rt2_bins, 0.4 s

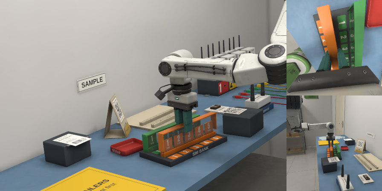R 550 368 90, 0 0 -100, 100 4 0, 24. Base. Camera -553 1436 607, 75 -61 -25, -65 -76 -8

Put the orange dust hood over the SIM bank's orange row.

0 128 129 120 128 128 128 207 128 128 128
